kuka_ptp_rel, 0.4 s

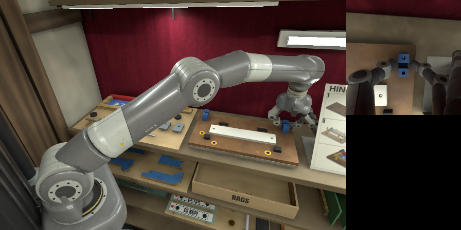R joints 11 57 3 44 -13 77 17, 861 -85 63, 26 14 -96, 62 -78 5, 27, tips 0 -26 175, 30 107 171, 0 24 178, -30 108 170. Torso joints 628. Camera 116 -448 582, 42 73 -54, 85 -52 -5

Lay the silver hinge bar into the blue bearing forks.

PTP_REL {A1 0.00, A2 -0.48, A3 -0.05, A4 0.19, A5 -0.08, A6 0.33, A7 -0.09}
GRIP(30.0)
SET_index({index_x 0.0, index_y 8.5, index_z -6.3})
SET_ring({ring_x 0.0, ring_y 6.9, ring_z -6.9})
